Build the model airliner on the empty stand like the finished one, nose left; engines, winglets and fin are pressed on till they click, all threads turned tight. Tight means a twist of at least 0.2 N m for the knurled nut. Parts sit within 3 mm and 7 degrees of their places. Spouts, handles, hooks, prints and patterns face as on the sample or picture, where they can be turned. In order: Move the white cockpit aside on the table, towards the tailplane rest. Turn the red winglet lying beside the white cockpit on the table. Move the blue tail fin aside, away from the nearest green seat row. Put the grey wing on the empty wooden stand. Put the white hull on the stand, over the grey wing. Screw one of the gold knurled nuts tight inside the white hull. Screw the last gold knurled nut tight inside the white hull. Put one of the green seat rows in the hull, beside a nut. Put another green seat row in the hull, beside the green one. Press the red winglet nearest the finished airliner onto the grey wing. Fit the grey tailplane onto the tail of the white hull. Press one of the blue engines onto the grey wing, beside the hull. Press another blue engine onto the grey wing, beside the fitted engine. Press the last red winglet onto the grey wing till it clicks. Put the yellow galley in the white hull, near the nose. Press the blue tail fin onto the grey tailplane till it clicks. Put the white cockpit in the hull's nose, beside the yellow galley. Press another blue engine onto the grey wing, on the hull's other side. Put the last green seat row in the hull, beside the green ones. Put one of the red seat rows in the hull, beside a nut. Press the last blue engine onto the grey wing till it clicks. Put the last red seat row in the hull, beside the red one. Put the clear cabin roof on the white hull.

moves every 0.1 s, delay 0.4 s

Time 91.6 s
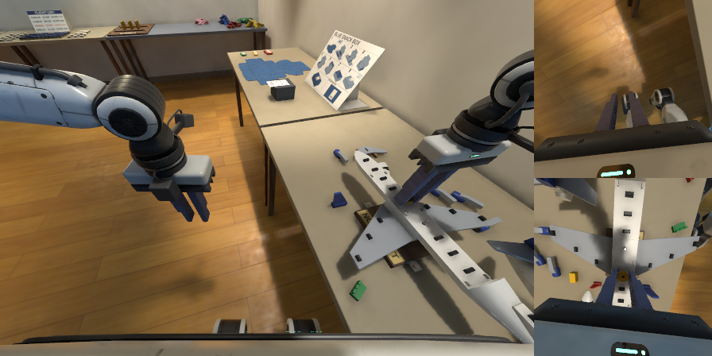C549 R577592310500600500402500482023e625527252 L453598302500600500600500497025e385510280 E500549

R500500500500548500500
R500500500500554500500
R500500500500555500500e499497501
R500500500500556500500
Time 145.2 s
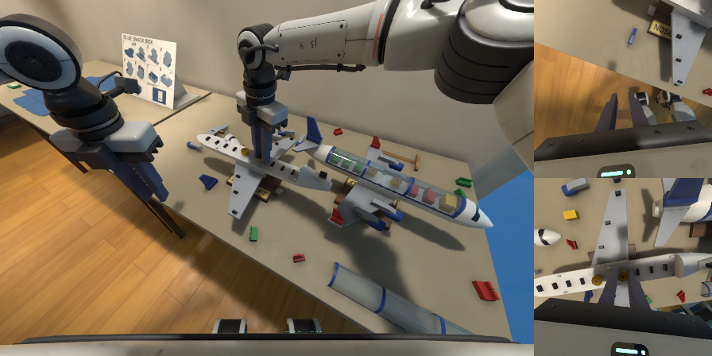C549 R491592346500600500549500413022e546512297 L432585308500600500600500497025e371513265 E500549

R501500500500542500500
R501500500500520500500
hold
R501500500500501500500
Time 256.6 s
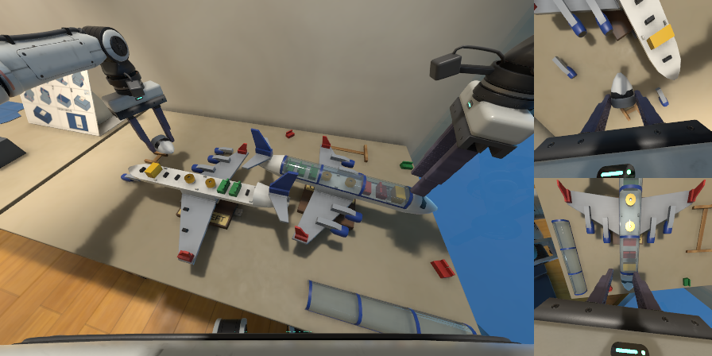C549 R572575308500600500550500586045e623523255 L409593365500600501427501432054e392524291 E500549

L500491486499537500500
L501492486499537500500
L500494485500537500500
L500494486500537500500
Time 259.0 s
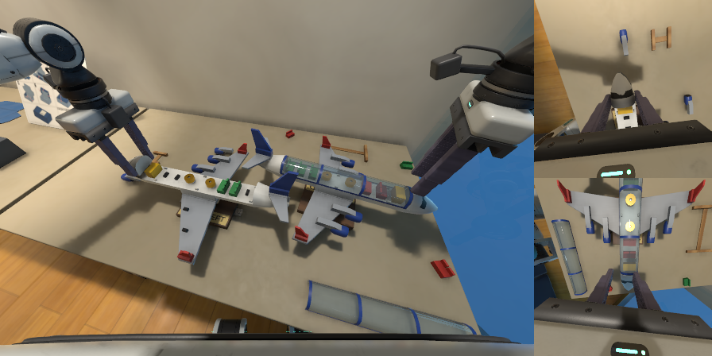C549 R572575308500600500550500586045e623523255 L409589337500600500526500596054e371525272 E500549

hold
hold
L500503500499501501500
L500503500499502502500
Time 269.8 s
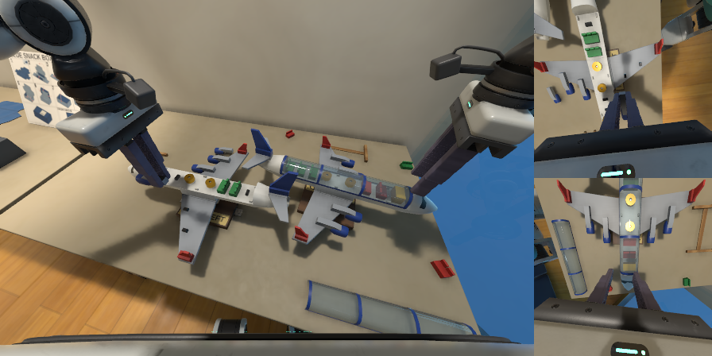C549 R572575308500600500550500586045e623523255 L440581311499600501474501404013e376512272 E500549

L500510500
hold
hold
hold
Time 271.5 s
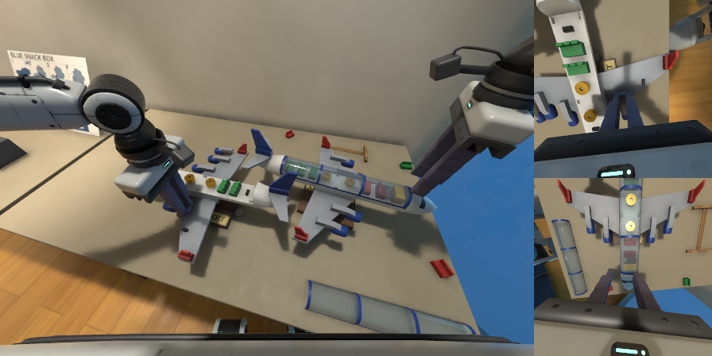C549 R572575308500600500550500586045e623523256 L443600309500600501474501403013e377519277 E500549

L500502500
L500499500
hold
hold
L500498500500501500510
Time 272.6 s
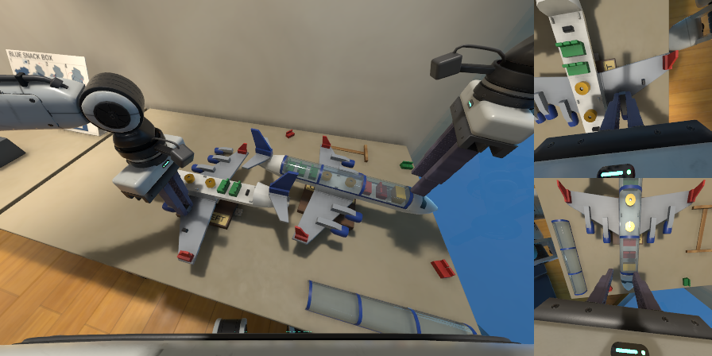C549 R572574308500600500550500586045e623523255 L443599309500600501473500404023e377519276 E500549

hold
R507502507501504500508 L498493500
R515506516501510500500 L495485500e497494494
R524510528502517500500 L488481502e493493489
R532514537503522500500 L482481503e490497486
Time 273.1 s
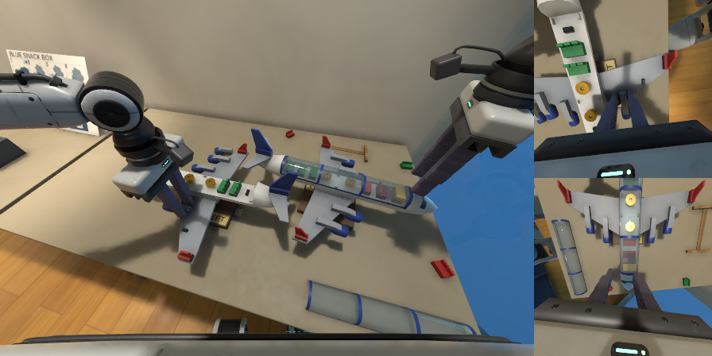C549 R572575308500600500550500586045e623523255 L443599309500600500473500404023e377519276 E500549

R537518542504525500500 L483486502e491499487
R539521544505526500500 L489491501
R539523544505526500500 L495495501
R538525544505526501500
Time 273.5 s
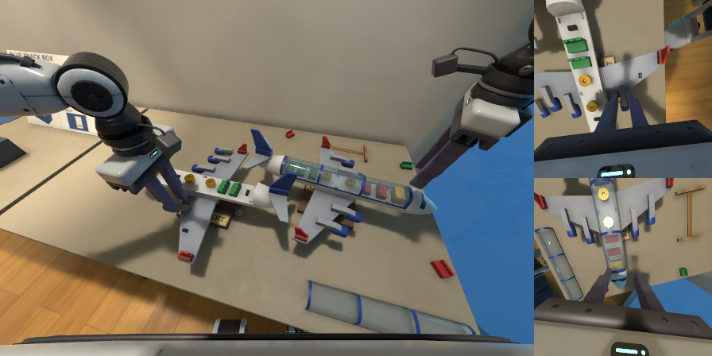C549 R582579319500600502569498572053e623525256 L438592310500600501473501404023e374517271 E500549

R537527543505525501500
R537529542505524501500 L500501500
R535531542505524502500
R534531540505523502500
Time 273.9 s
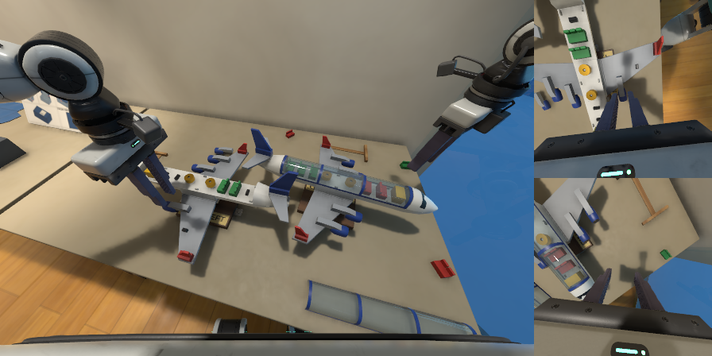C549 R599589338501600508592496539053e621528261 L435589310500600500473500404023e372517269 E500549

R530529535505520501500
R524525529504517501500
R517518521503512501500
R510511514502507500500
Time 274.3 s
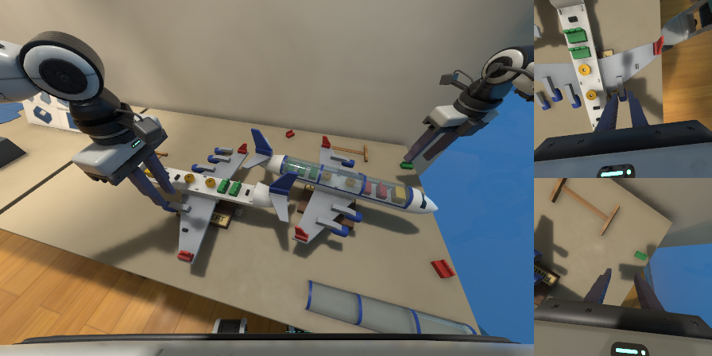C549 R615602356501599513600498503053e615532272 L435589310500600500473500404023e372517269 E500549

R505505507502504500500
hold
hold
hold
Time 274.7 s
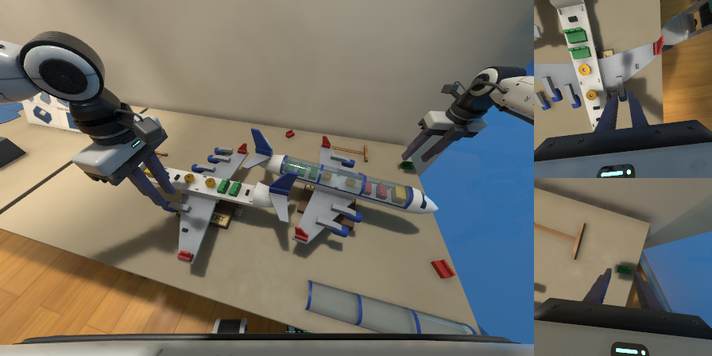C549 R623610365503599516599500484053e607537281 L435589310500600500473500404023e372517269 E500549

R499507501500499499500
R499514501
R499518501
R500517501
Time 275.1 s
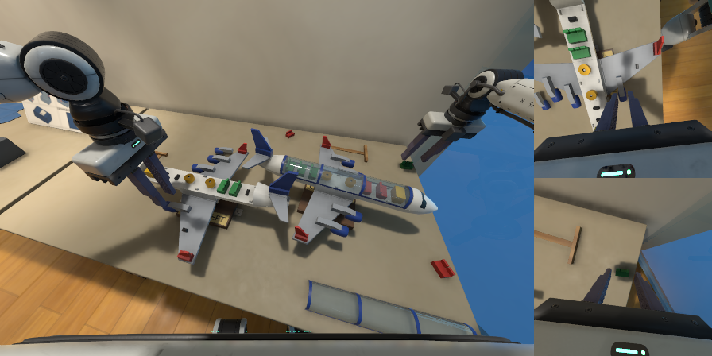C549 R624611366503598517598500483053e607538281 L435589310500600500473500404023e372517269 E500549

R500514500
R500509500
R500505500
hold
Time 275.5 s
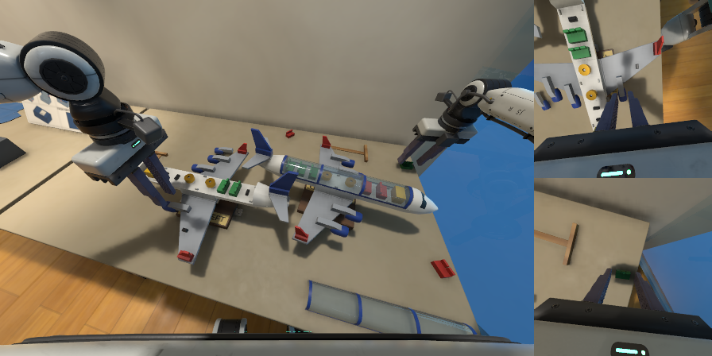C549 R623618366503598517599499484053e606541282 L435589310500600500473500404023e372517269 E500549

hold
R500500500500500500476
hold
hold
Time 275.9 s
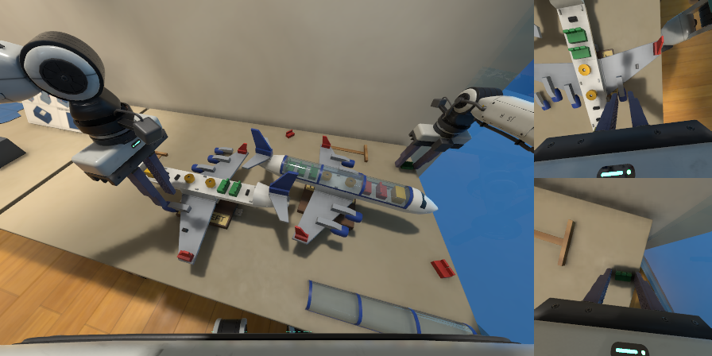C549 R623620366503598517599500484053e606542282 L435589310500600500473500404023e372517269 E500549

hold
hold
hold
hold
hold
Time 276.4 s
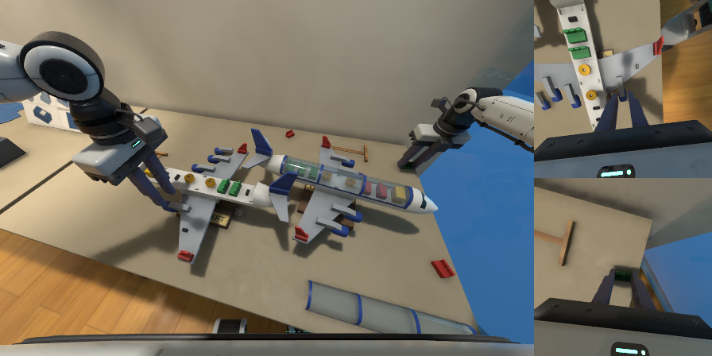C549 R623620366503598517599500484035e606542282 L435589310500600500473500404023e372517269 E500549

R500492500
R500483500
R500471500
R500463499e502479498
R500463499
R499468500
R500478500
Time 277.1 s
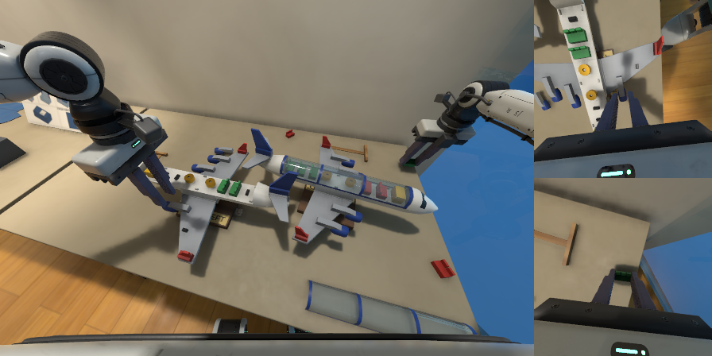C549 R623613366503598517599500483035e607539281 L435589310500600500473500404023e372517269 E500549

R500486500
R500493500
hold
hold
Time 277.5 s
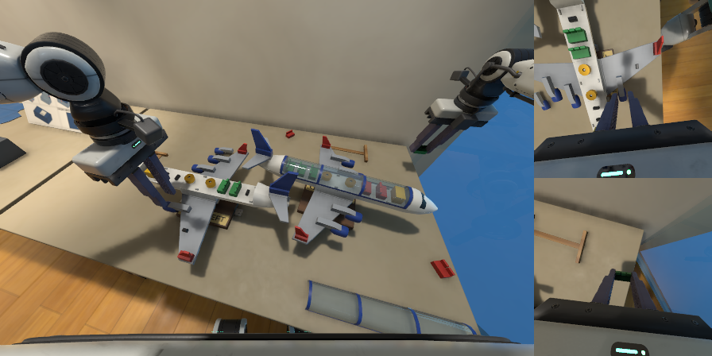C549 R623599366503598517599500484035e607532281 L435589310500600500473500404023e372517269 E500549

hold
B498500505
B493500518
R499499501 B486500535
R498499501 L498500499 B481499550
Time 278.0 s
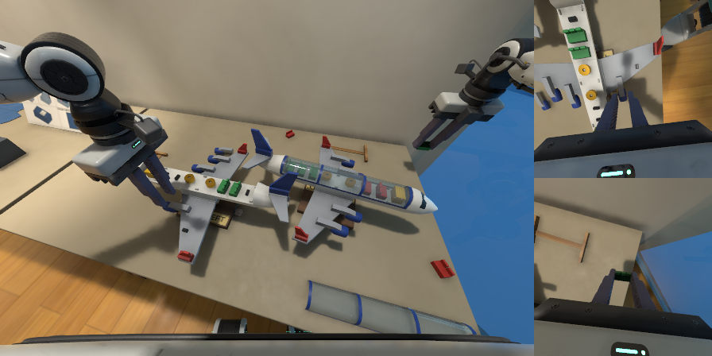C549 R623597366503598517599500484035e607531281 L435589310500600500473500404023e372517269 E500549

R498499500 L498500499500499500500 B478499558
B478499558
B480499550
B486499536
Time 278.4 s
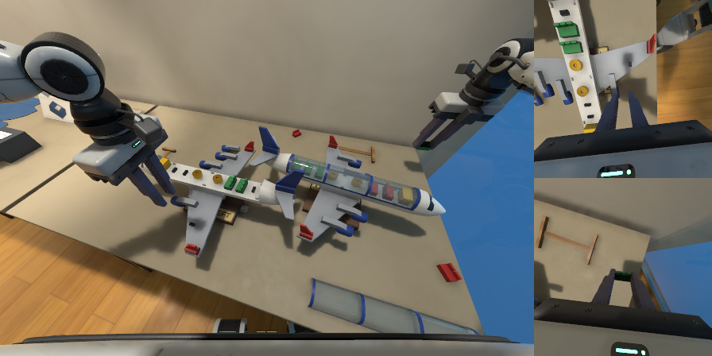C549 R623598366503599517599500484035e605531282 L435589310500600500473500404023e371517265 E500549

B493499518
L501500501 B499500509
R502501500500500501500 L502500501 B502500514
R500500500 B502500529
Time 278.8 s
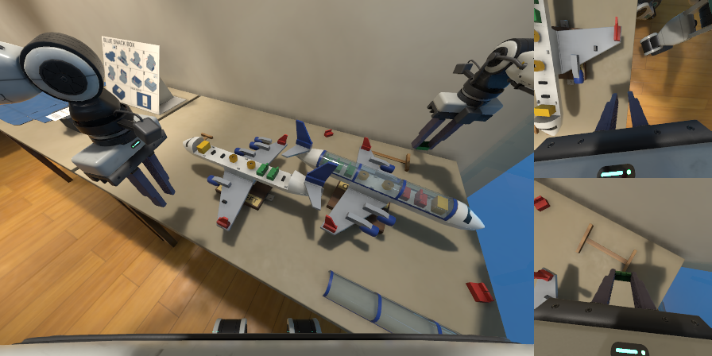C549 R623597366504598517599499484035e606531282 L435589310500600500474500403023e372517267 E500549

L499500500 B501500544
R498499501 B500500555
B501500563
R499500500 L499500499 B501500569
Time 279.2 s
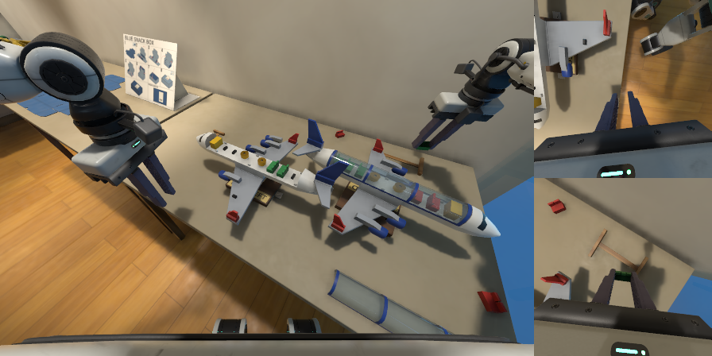C549 R623598366503598517599500483035e605531283 L435589310500600500474500403023e371517268 E500549

B501500572
B501500571
B501500566
B501501559
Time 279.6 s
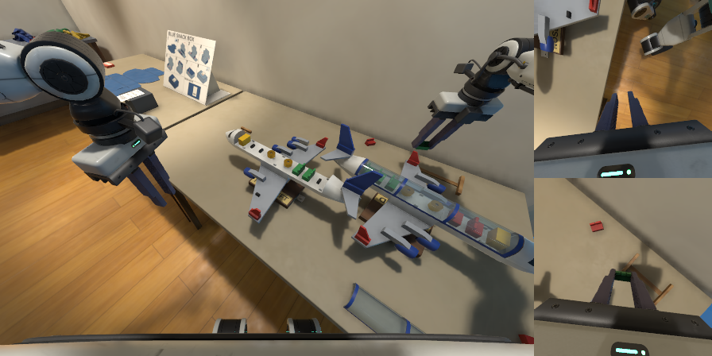C549 R623597366503599517599500484035e604531285 L435589310500600500474500403023e370517266 E500549

B501501550
B501500538
R501500500 L501500501 B500499524
R502501499 B500500510
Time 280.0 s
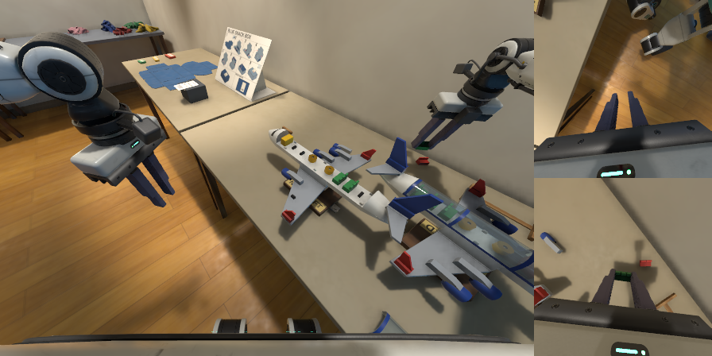C549 R623598366503599517599500484035e605531284 L435589310500600500474500403023e370517266 E500549

R503500499 L502500500
L501500500
hold
hold
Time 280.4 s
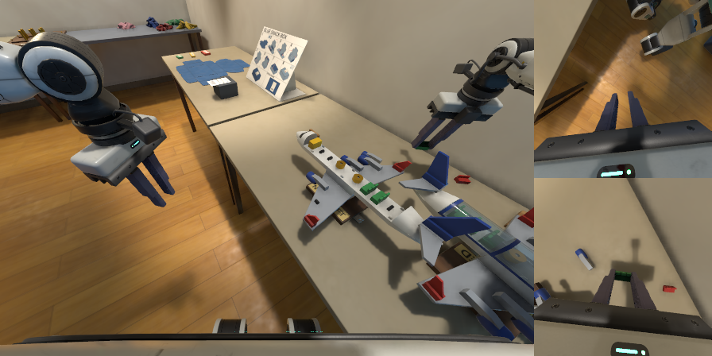C549 R623597366503599517599500484035e606531281 L435589310500600500474500403023e372517269 E500549

R499490498500497499500
R496480495499492499500
R490475489498482497500
R484475483496470495500
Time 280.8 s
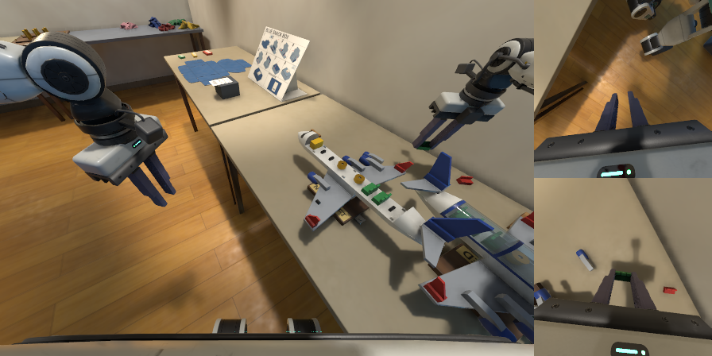C549 R623597366503598517599500484035e606531281 L435589310500600500474500403023e372517269 E500549

R482475478495464494500
R481476478495463495500
R480476478495462495500
R480477478495462496500
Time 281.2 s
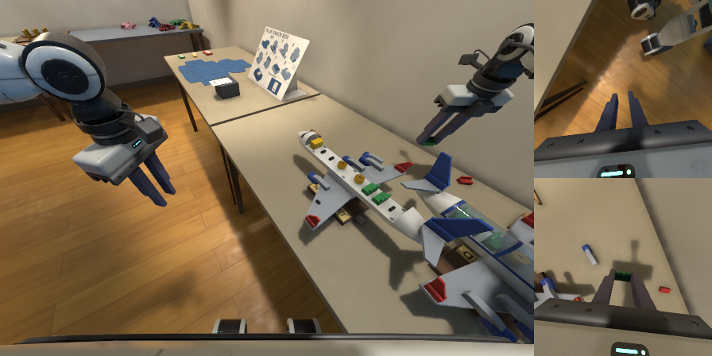C549 R620589363503599516600496505035e610527277 L435589310500600500474500403023e372517269 E500549

R480477477494462496500
R480477477494462496500
R480478478494462497500e501489494
R481481478494462498500
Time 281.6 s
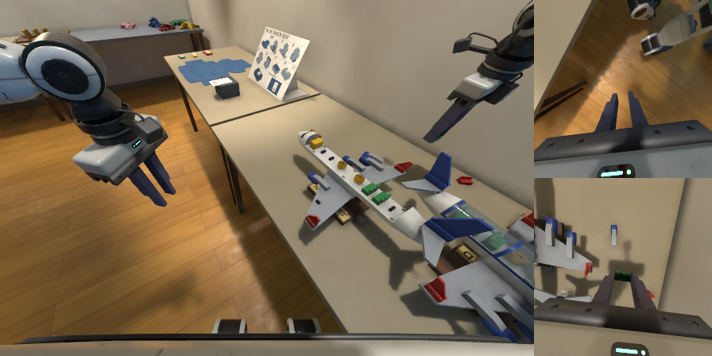C549 R612578353505599511580490559035e614522271 L435589310500600500474500403023e372517269 E500549

R481484478494462498500
R480486478494462498500
R480489478494462499500
R480492478494462500500
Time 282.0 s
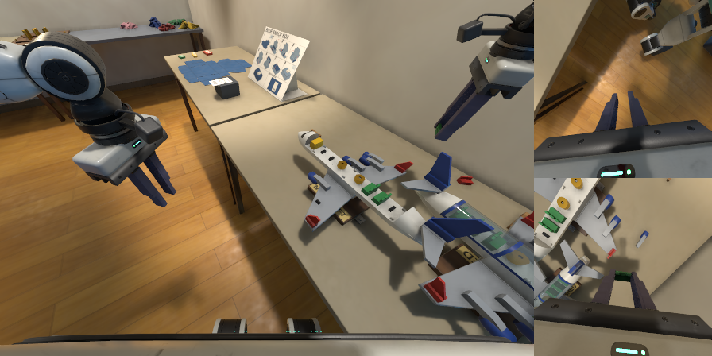C549 R603568343505600506533493594035e615518268 L435589310500600500474500403023e372517269 E500549

R481494478494462500500
R481496478494462500500e500492496
R480498478494462501500e500489494
R480500478494462501500e499489495
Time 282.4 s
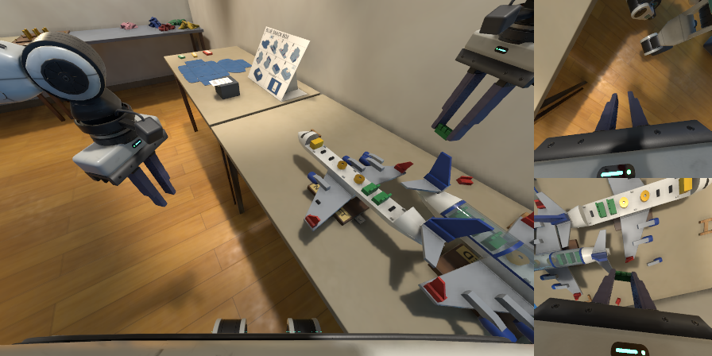C549 R594562333506600501474501597035e616518266 L435589310500600500474500403023e372517269 E500549

R481502478493462502500e500493496
R480503478493462502500e500498499
R480504478494462503500e500499499
R481504478494462503500e499495498
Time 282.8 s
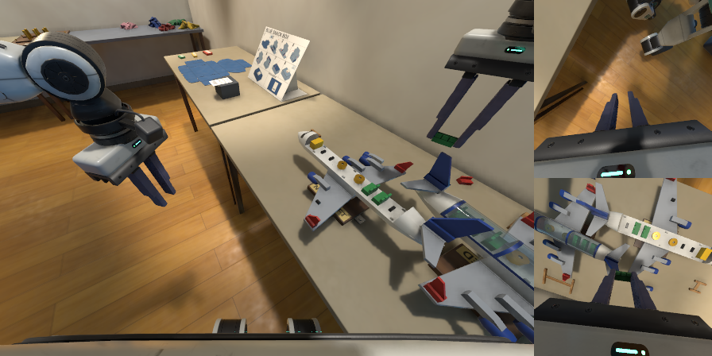C549 R585561324507600496425508566035e616514263 L435589310500600500474500403023e372517269 E500549

R481506478493462504500e499497500
R480511479493463504500e499502503
R483525481494467504500e502510503
R486539484495472504500e504514502
